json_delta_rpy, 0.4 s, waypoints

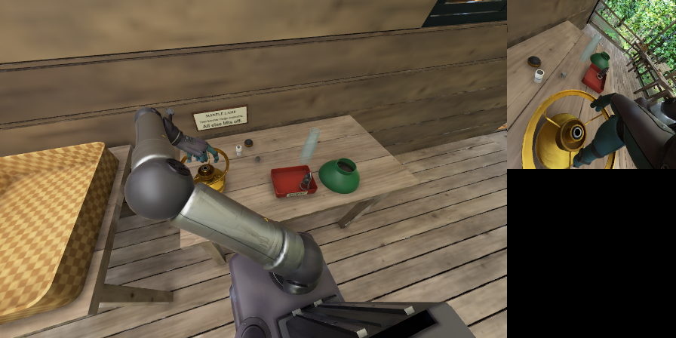R 516 199 205, 0 0 -100, -22 -98 0, 93, tips 15 -7 124, 23 101 125, 6 100 125, -10 40 66, -22 39 59. Base. Head -17 52. Camera 14 134 730, 59 -18 -79, -29 -96 0

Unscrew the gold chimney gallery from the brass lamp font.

{"arm": {"position": {"x": 0.1, "y": 0.4, "z": -75.8}, "rotation": {"roll": 0.2, "pitch": 0.0, "yaw": 0.0}, "thumb": {"thumb_x": 0.0, "thumb_y": -0.1, "thumb_z": 0.1}, "index": {"index_x": 0.0, "index_y": 0.2, "index_z": 0.0}, "middle": {"middle_x": 0.0, "middle_y": 0.2, "middle_z": 0.0}, "ring": {"ring_x": 0.0, "ring_y": -0.1, "ring_z": -0.4}, "little": {"little_x": 0.1, "little_y": 0.0, "little_z": 0.1}}, "head": {"pan": 0.0, "tilt": -0.1}}
